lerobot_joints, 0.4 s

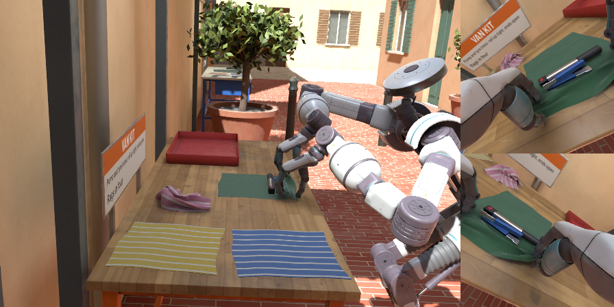R joints 138 38 -98 130 -123 85 -86, 646 -15 886, 4 0 -100, 100 1 4, 0, tips 22 53 151, 31 69 154, 6 66 152. L joints 90 59 -45 134 49 -93 59, 651 224 871, 3 1 -100, -100 -1 -3, 36, tips 22 -30 153, 30 -86 155, 6 -86 154. Torso joints 271. Base. Camera 881 1901 1459, 0 -97 -26, -100 -2 4
{"right_j1.pos": 137.9, "right_j2.pos": 37.7, "right_j3.pos": -98.3, "right_j4.pos": 129.6, "right_j5.pos": -123.1, "right_j6.pos": 85.3, "right_j7.pos": -85.7, "right_grip.pos": 0, "right_thumb_x.pos": 21.8, "right_thumb_y.pos": 52.6, "right_thumb_z.pos": 150.6, "right_index_x.pos": 30.6, "right_index_y.pos": 69.0, "right_index_z.pos": 153.6, "right_middle_x.pos": 6.2, "right_middle_y.pos": 65.9, "right_middle_z.pos": 152.0, "left_j1.pos": 89.5, "left_j2.pos": 58.8, "left_j3.pos": -45.3, "left_j4.pos": 133.8, "left_j5.pos": 48.7, "left_j6.pos": -93.3, "left_j7.pos": 59.4, "left_grip.pos": 30, "left_thumb_x.pos": 21.5, "left_thumb_y.pos": -29.7, "left_thumb_z.pos": 153.2, "left_index_x.pos": 30.1, "left_index_y.pos": -85.6, "left_index_z.pos": 155.0, "left_middle_x.pos": 5.7, "left_middle_y.pos": -85.9, "left_middle_z.pos": 154.5, "t1.pos": 270.9, "forward.pos": 0.0, "left.pos": 0.0, "turn_left.pos": 0.0}

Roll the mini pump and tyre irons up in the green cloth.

{"right_j1.pos": 137.9, "right_j2.pos": 37.6, "right_j3.pos": -98.2, "right_j4.pos": 129.6, "right_j5.pos": -123.1, "right_j6.pos": 85.3, "right_j7.pos": -85.7, "right_grip.pos": 0, "right_thumb_x.pos": 24.4, "right_thumb_y.pos": 69.5, "right_thumb_z.pos": 143.3, "right_index_x.pos": 29.4, "right_index_y.pos": 54.6, "right_index_z.pos": 147.7, "right_middle_x.pos": 6.6, "right_middle_y.pos": 62.5, "right_middle_z.pos": 150.6, "left_j1.pos": 89.3, "left_j2.pos": 58.9, "left_j3.pos": -45.5, "left_j4.pos": 133.9, "left_j5.pos": 48.2, "left_j6.pos": -93.1, "left_j7.pos": 59.4, "left_grip.pos": 6, "left_thumb_x.pos": 23.3, "left_thumb_y.pos": -51.3, "left_thumb_z.pos": 148.1, "left_index_x.pos": 29.8, "left_index_y.pos": -71.6, "left_index_z.pos": 150.7, "left_middle_x.pos": 5.7, "left_middle_y.pos": -79.6, "left_middle_z.pos": 152.2, "t1.pos": 270.7, "forward.pos": 0.0, "left.pos": 0.0, "turn_left.pos": 0.0}
